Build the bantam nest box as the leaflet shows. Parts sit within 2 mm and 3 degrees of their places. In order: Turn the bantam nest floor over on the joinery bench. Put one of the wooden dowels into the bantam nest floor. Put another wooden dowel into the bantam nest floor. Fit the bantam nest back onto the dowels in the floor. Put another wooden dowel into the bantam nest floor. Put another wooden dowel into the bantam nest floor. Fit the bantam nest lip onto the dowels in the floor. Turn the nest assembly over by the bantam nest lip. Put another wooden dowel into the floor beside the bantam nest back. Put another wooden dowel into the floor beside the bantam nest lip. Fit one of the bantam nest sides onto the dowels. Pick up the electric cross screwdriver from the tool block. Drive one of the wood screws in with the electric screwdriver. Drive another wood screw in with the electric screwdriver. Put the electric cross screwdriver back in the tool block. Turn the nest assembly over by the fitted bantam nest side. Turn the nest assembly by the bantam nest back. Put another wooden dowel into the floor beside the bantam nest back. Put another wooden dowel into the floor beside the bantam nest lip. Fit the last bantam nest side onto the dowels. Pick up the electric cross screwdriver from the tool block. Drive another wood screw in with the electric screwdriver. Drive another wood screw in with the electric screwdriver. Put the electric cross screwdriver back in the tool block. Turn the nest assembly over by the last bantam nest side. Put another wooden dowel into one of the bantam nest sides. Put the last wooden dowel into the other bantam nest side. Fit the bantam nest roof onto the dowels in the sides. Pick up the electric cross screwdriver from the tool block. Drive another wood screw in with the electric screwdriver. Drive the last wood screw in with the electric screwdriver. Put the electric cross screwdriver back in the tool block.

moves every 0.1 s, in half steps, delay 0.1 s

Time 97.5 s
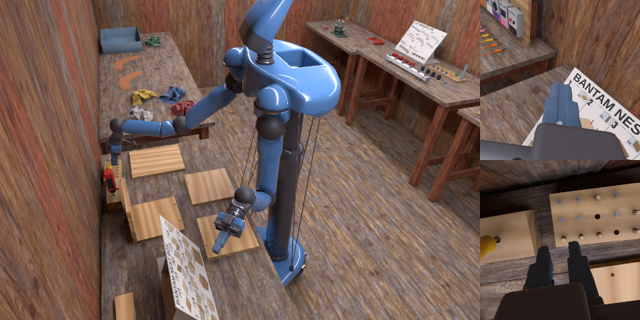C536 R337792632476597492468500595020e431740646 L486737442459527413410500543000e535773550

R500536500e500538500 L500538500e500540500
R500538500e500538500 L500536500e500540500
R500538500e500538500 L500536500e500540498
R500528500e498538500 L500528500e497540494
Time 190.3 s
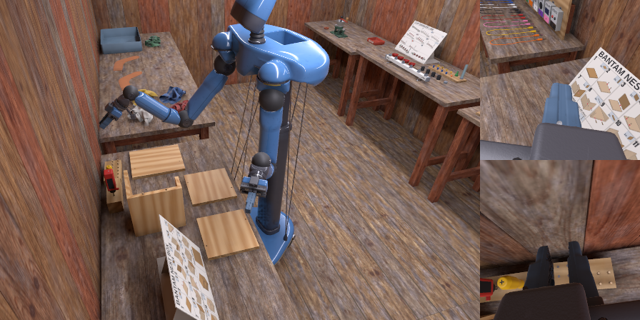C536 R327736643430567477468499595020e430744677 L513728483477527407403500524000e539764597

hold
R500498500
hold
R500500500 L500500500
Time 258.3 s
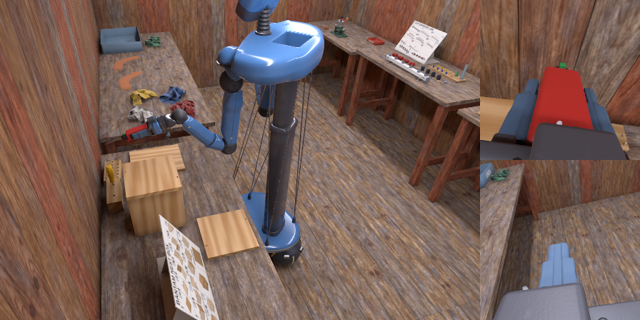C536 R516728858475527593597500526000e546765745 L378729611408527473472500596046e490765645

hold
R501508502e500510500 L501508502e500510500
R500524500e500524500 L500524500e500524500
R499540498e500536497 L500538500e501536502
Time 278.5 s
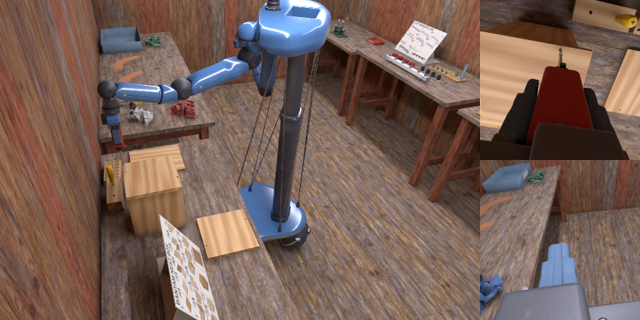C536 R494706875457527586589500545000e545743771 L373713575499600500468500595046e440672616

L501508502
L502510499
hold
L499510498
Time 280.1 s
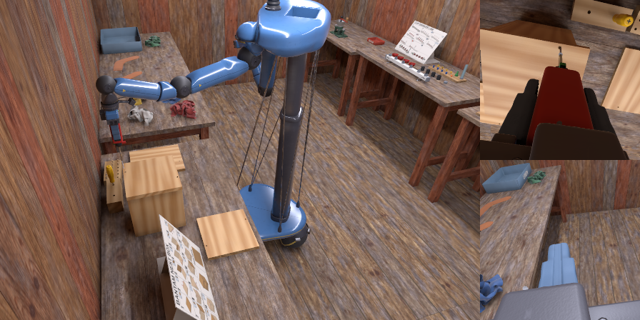C536 R494706875457527586589500545000e545743771 L373708575499600500468500595046e439669616

hold
hold
hold
L502496499
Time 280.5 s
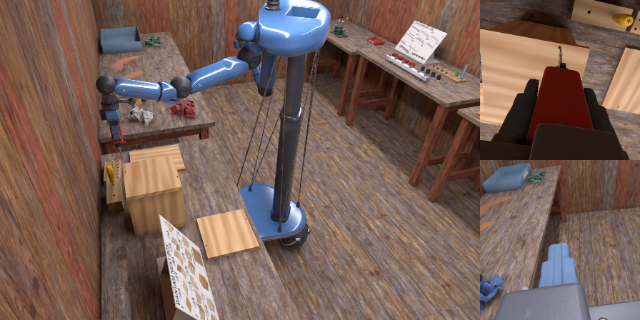C536 R494706875457527586589500545000e545743771 L373708575499600500468500595046e439669616

hold
hold
hold
L500498500
hold
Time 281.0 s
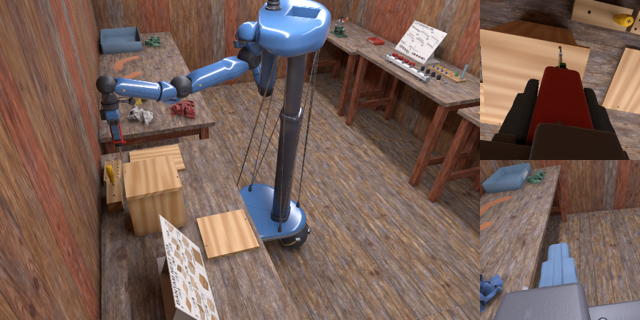C536 R494706875457527586589500545000e545743771 L373708575499600500468500595046e439669616

L500500500
L502504499
L502508499
L503510501
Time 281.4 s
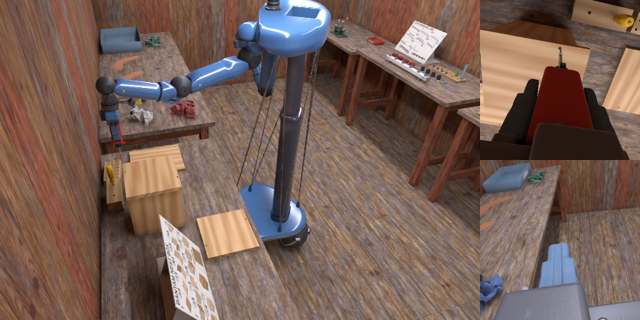C536 R494706875457527586589500545000e545743771 L373709575499600500468500595046e439669616

L503508501
L500506500
L500506500
L503506501
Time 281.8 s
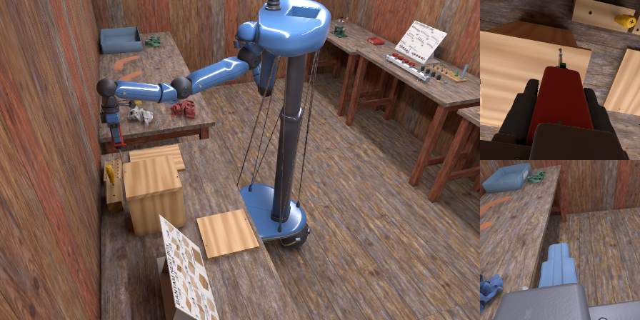C536 R494706875457527586589500545000e545743771 L373712575499600500468500595046e440671616

L503504501
L503504501
L501506502
L501510502
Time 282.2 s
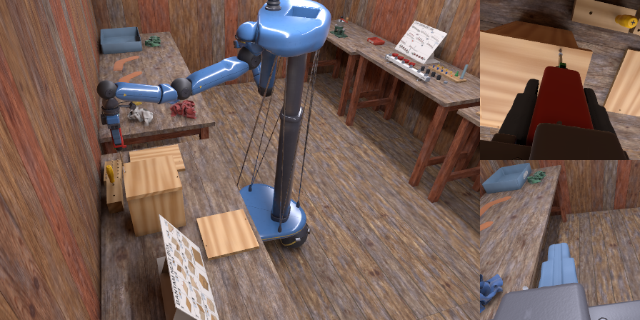C536 R494706875457527586589500545000e545743771 L373713575499600499468500595046e440672616

L500512500
L500512500501502497500
hold
hold
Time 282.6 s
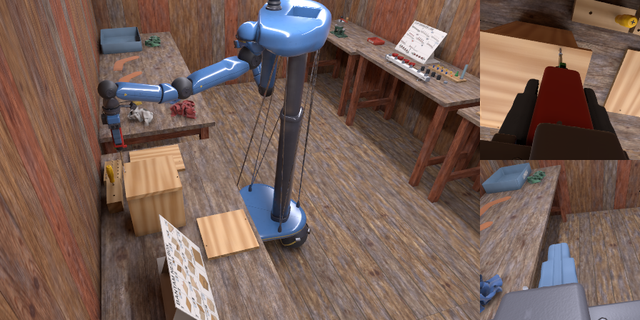C536 R494706876457527586589500545000e546743771 L373713575499600499469500595046e440671616

hold
hold
hold
L499512498
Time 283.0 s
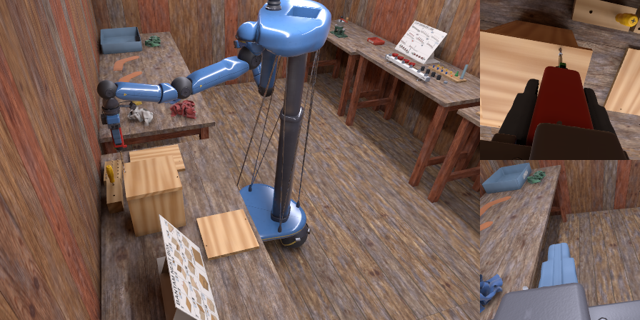C536 R494706876457527586589500545000e545743771 L373713575500600499469500595046e440671616

hold
L499502498
L499486498
L498474501
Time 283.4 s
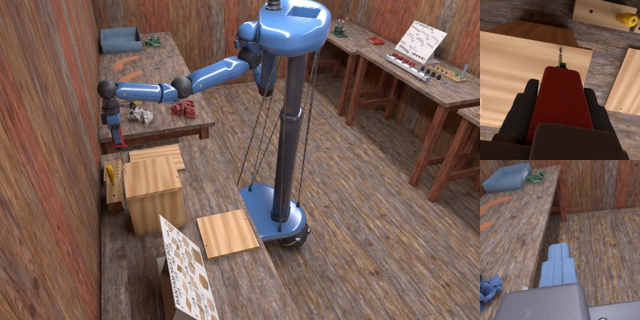C536 R494706876457527586589500545000e545743771 L373713575500600500469500595046e439670616

L501466502501498502500
L505474504
L504484503498500501500
hold
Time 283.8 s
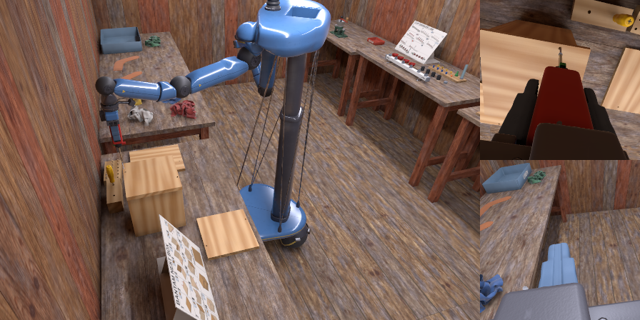C536 R494706875457527586589500545000e545743771 L373708575499600500468500595046e439669616

hold
hold
hold
L502502499502500499500
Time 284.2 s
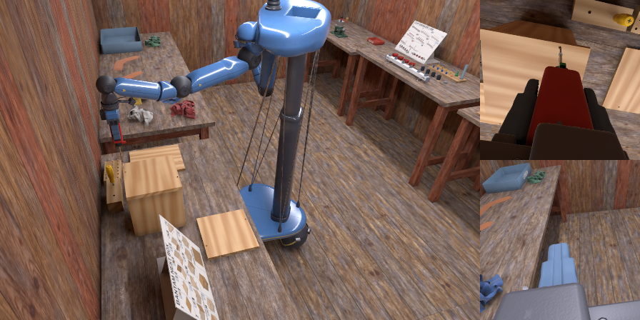C536 R494706875457527586589500545000e545743771 L373708575500600499468500595046e439669616

L503506498
L502508499
L500510500
L501510502
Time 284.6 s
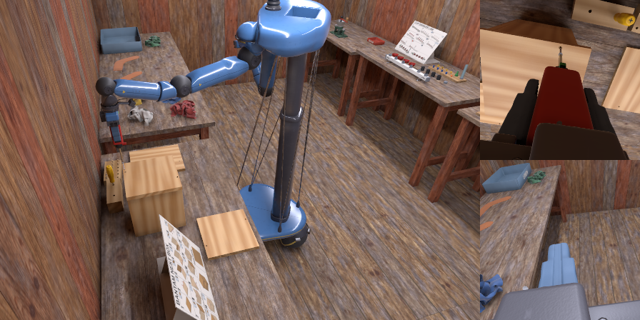C536 R494706875457527586589500545000e545743771 L373710575500600500468500595046e439669616

L501508502
L500506500
L502504499
L503504501
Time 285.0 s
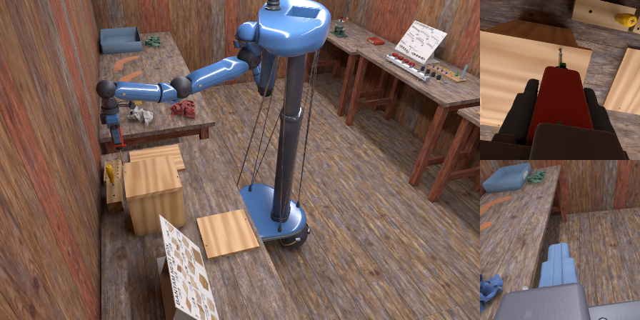C536 R494706875457527586589500545000e545743771 L373713575500600500468500595046e439670616

L503504501
L501504502
L500506500
hold
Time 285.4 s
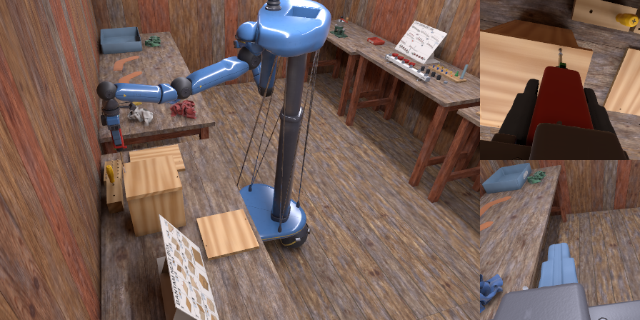C536 R494706875457527586589500545000e545743771 L373715575500600500468500595046e440671616

hold
hold
hold
hold
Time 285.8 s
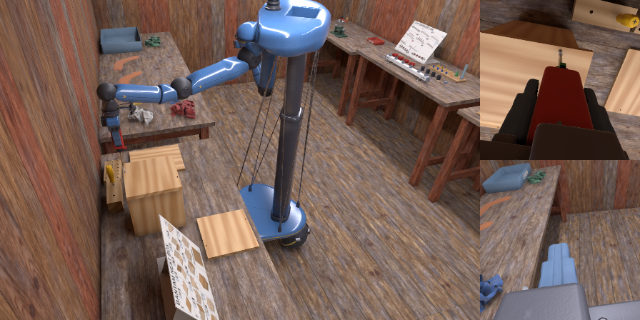C536 R494706875457527586589500545000e545743771 L373715574500600500468500595046e440671616

L504496503
hold
L501496502
hold
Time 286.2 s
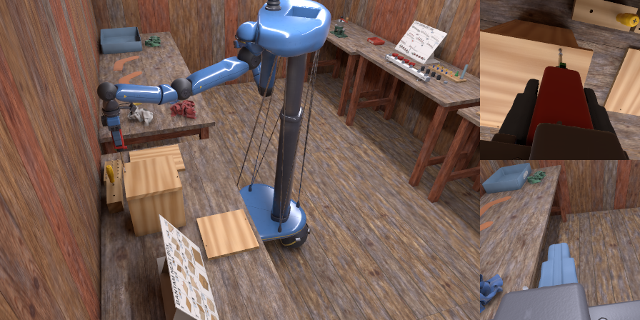C536 R494706875457527586589500545000e545743771 L373715575500600500468500595046e440672616

hold
hold
L503500501
L503506501
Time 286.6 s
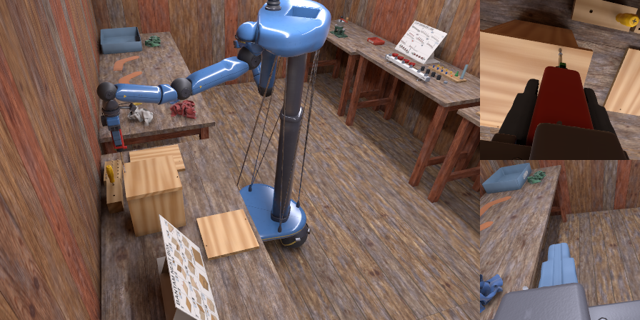C536 R494706875457527586589500545000e545743771 L373715575500600500468500595046e440672616

L500510500
L500510500
L501508502
L501510502
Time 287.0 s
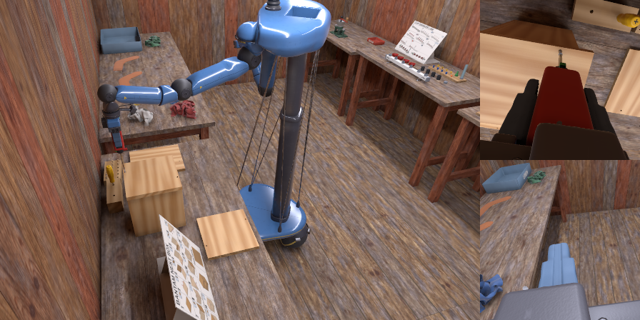C536 R494706875457527586589500545000e545743771 L373718575500600500468500595046e440673617

L503512501
L502518499
L500524500
L500530500
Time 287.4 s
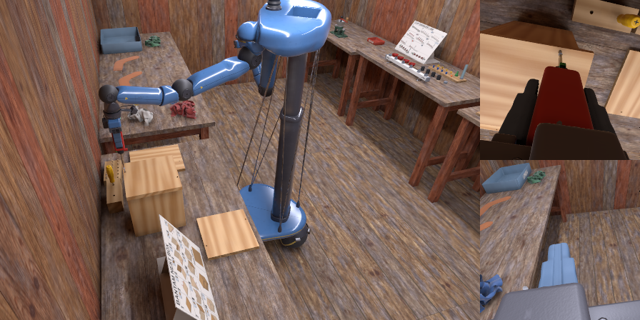C536 R494706876457527586589500545000e545743771 L373718575499600500468500595046e440673617

L499536498
L499540498
L499542498
L497544499
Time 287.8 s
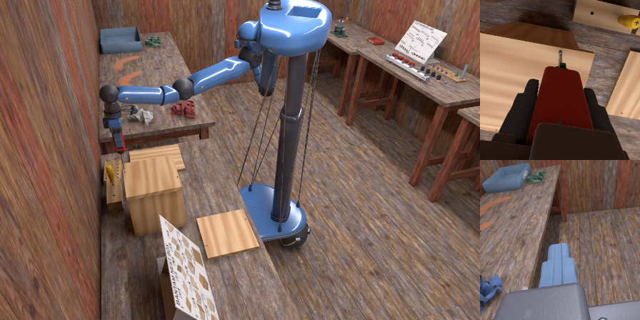C536 R495706876457527586589500545000e546743771 L374718575499600499468500595046e440673617

L496544497
L496546497
L496546497
L496546497
